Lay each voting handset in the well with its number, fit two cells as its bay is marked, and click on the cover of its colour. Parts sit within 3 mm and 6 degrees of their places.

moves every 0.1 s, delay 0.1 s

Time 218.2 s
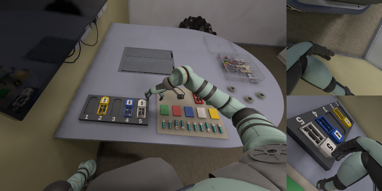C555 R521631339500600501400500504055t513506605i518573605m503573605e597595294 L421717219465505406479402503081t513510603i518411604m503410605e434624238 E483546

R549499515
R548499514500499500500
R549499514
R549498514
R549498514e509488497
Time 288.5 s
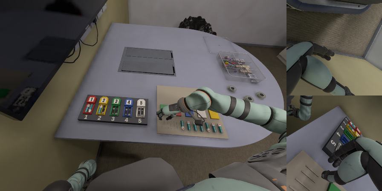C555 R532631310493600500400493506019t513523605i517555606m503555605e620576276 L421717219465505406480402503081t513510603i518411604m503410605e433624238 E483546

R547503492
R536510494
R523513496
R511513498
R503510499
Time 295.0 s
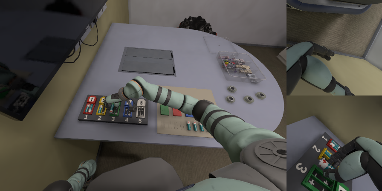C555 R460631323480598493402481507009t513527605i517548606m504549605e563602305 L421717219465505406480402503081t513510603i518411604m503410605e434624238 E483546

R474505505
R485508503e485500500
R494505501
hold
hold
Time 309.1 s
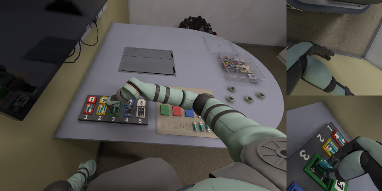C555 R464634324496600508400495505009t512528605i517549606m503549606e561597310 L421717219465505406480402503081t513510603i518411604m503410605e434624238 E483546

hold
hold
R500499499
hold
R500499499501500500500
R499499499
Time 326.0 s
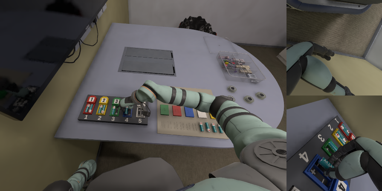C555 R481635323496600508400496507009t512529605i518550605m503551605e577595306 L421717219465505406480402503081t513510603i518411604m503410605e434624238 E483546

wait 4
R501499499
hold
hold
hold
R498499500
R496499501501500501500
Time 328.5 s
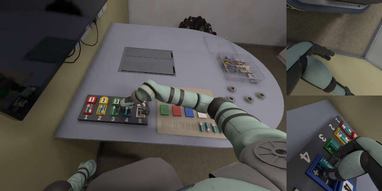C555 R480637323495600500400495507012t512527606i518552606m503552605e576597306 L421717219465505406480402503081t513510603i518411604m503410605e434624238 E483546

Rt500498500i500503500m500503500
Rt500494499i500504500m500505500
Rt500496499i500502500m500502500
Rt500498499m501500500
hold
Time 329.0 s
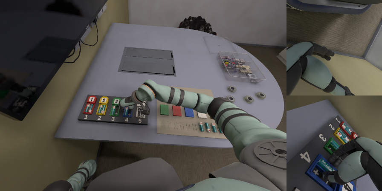C555 R480637323495600500400495507021t512523605i518555606m503556605e576597306 L421717219465505406480402503081t513510603i518411604m503410605e434624238 E483546

hold
hold
Rt500501500
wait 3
R500495500500497500500
R501489500500492501500
R504487500500488502500
R509490501500485503500
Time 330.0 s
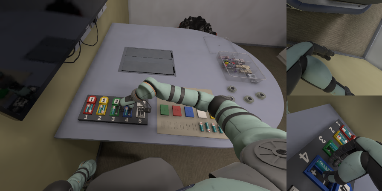C555 R481635323494600500400494499019t512524605i518555606m504555605e577595307 L421717219465505406480402503081t513510603i518411604m503410605e434624238 E483546

R510495502500484503500
R507500502500484503500
R504504501499487502500
R501507500
R500510499500499501500
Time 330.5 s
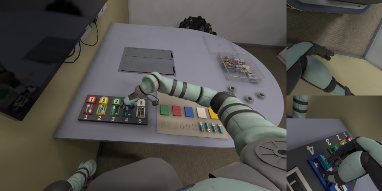C555 R484635324489599497404489473019t512524605i518555606m504555605e578592309 L421717219465505406480402503081t513510603i518411604m503410605e434624238 E483546

R501512498
R501511499
R501511499i500501500
R501511500500500498500
Rm499502501
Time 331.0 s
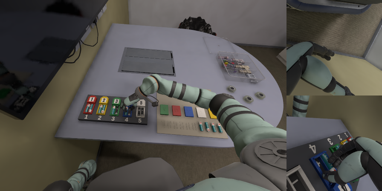C555 R484637325487599497405487473017t512524605i518553604m504553604e578594309 L421717219465505406480402502081t513510603i518411604m503410605e433624239 E483546

Ri500503502m499503502
hold
R501507500t501500500e500498501
R501502500i500504502m500504503
R504494499
R509484497501501498500i501503501
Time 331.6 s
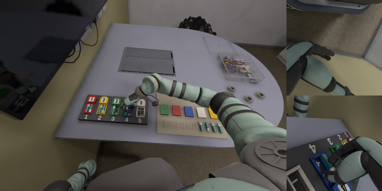C555 R484636325488599496405487473019t513524605i517556606m503556606e578592309 L421717219465505406480402503081t513510603i518411604m503410605e434624238 E483546

R518481494501502499500i500500499m500500499
R532488492500504499500i500498499m500498499
R542495490500505499500t499500500m500498499
R548498489500505499500
R550499489500505499500
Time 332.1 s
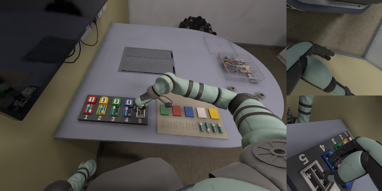C555 R500631321490599498403489479019t513524605i518556606m503556606e592587304 L421717219465505406480402503081t513510603i518411604m503410605e434624238 E483546

R551499489500505499500
R551499488500505498500
R551499488500505498500
R551500488499505499500
R551500489499505499500
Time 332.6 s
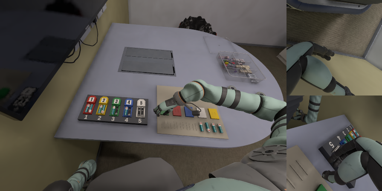C555 R528631315491600499401491489019t512524605i518555606m503555606e614576287 L421717219465505406480402503081t513510603i518411604m503410605e433624238 E483546

R551499489500505498500
R551499488500505498500
R550499488500505499500
R551499488500506499500
R550500488500506498500
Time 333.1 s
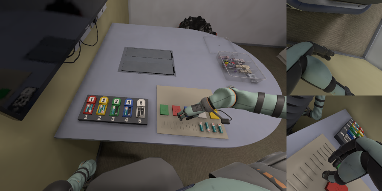C555 R556631310492600500400492499019t512524605i518555605m503555606e626554270 L421717219465505406480402503081t513510603i518411604m503410605e433624238 E483546

R548500489499505498500
R542504490499504499500
R531511491500503499500
R518514494500502499500
R508513497
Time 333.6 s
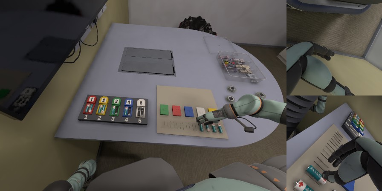C555 R578634305494600501400494506019t512524605i518555605m503555606e630548255 L420717219465505406480402503081t513510603i518411604m503410605e433624238 E483546

R502509499
hold
R499499498
hold
hold
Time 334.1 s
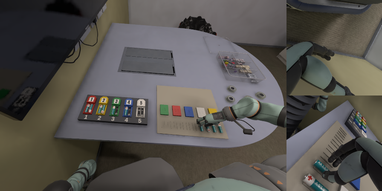C555 R579638305494600500400494507019t512524605i518555605m503555606e630550255 L420717219465505406480402503081t513510603i518411604m503410605e433624238 E483546

hold
R500504499500500499500
R499509499
R499508499
R499506499
hold
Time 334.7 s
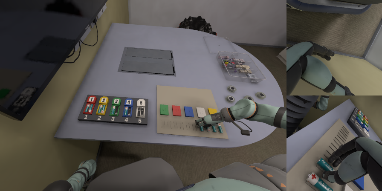C555 R579641305495600500400495507019t512524605i518555605m503555606e630552256 L421717219465505406480402503081t513510603i518411604m503410605e433624238 E483546

hold
hold
Rt500503500i500497500m500496500
Rt500505500i500494500m500494500
R500500499m500494500
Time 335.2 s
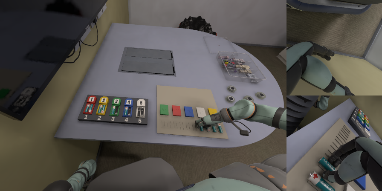C555 R579642305495600500400495507017t512524605i518554606m503553606e630553256 L421717219465505406480402503081t513510603i518411604m503410605e433624238 E483546

Rt500506500i500494500m500494500
Rt500507499i500499499m500498499
Rt501504499i500497499m500497499
Rt501509497i500494498m500496498
Rt501513495i499490497m501494497
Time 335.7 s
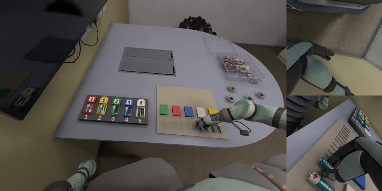C555 R579642305495600500400495506011t512527605i518550606m503551606e630553257 L421717219465505406480402503081t513510603i518411604m503410605e433624238 E483546

Rt502515495i499490496m501493497
hold
hold
hold
R500499498
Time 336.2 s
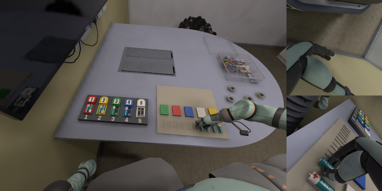C555 R579642305495600500400495506009t513528604i517549605m504550605e630553256 L421717219465505406480402503081t513510603i518411604m503410605e433624238 E483546

hold
R500497499
R500491499
R499484499
R495477499
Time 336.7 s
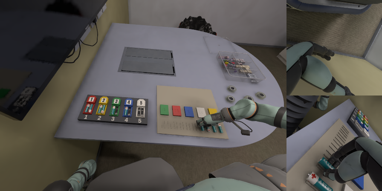C555 R579640305495600500400495507009t513527605i517549605m504549605e630552256 L420717219465505406480402503081t513510603i518411604m503410605e433624238 E483546

R489474501
R477481504501500500500
R465491507
R458496508501500500500
R456497509502500500500
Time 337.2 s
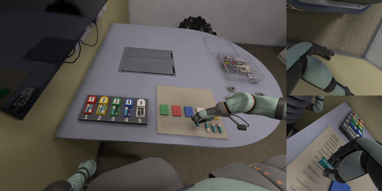C555 R567632308496600501400496507009t513527605i517549605m504549605e628544262 L420717219465505406480402503081t513510603i518411604m503410605e433624238 E483546

R456498509
R455498508502500501500
R454498508
R455498508502500500500
R455498509
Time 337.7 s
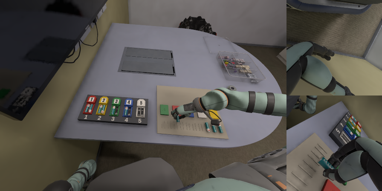C555 R543631313496600504400495506009t513527605i517549605m504549605e624554276 L421717219465505406480402502081t513510603i518411604m503410605e433624238 E483546

R455497509502500500500
R455498509
R456498509502500500500
R456498508
R456498508502500500500
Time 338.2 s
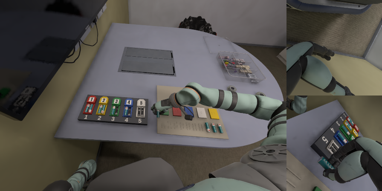C555 R519631318496600507400496506009t513527605i517549605m504549605e613576289 L421717219465505406480402503081t513510603i518411604m503410605e433624238 E483546

R457500508
R461502507502500501500
R472505505
R483507502
R493505500
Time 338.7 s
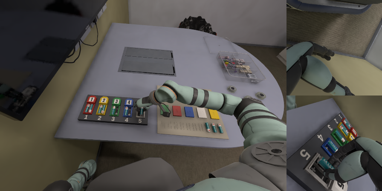C555 R500634322496600509400496506009t513527605i517549605m504549605e596589300 L421717219465505406480402503081t513510603i518411604m503410605e434624238 E483546

R498501500501500500500
hold
R500498499
Rt500515495i500491497m500495498
R499499500502500500500
R497499500503499500500
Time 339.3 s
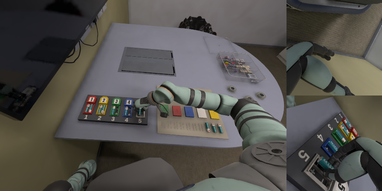C555 R498635323496599509400495506009t513527605i518549605m504549605e594590300 L421717219465505406480402503081t513510603i518411604m503410605e434624238 E483546

R497500500
R499502500501499500500e499499501
R500502498e500499500
R500501497500500501500
R500502498495500501500
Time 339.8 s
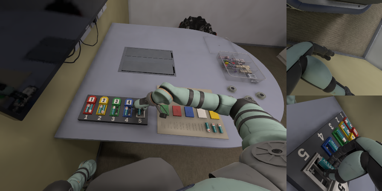C555 R498636323496599512400495504009t512528604i518549605m504550606e593591301 L421717219465505406480402503081t513510603i518411604m503410605e434624238 E483546

R500502500491500500500
R499501501494500500500
hold
hold
hold
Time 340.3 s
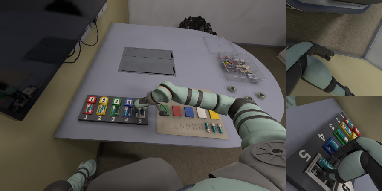C555 R497637323495600504400495505009t512528604i518549605m504550606e592591301 L421717219465505406480402503081t513510603i518411604m503410605e434624238 E483546

Rt501508498i500496499m500497499
R500499499t499500500i500499500m500499500
Rt500499500i500501500m500501500
Rt500499500i500502500m500502500
Rt500499500i500503500m500503500
Rt500498500i500503500m500503500
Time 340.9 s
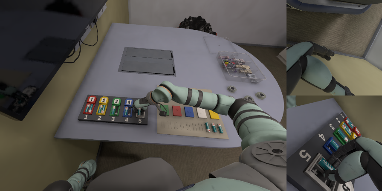C555 R497637323495600504400495505013t512525605i518551606m504552606e592591301 L421717219465505406480402503081t513510603i518411604m503410605e434624238 E483546

Rt500497500i500503500m500504500
Rt501498500i500503500
hold
Ri499501500
hold
Rm500499499
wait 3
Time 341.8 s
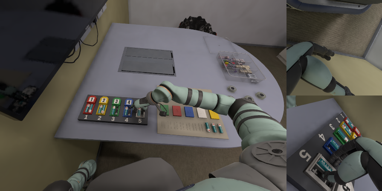C555 R497637323495600504400495505019t513523605i517555606m504555605e592591301 L421717219465505406480402503081t513510603i518411604m503410605e434624238 E483546

hold
R501495499499497500500
R502489499499493501500
R505487499499489502500
R509490500498486503500
R510495501498484503500
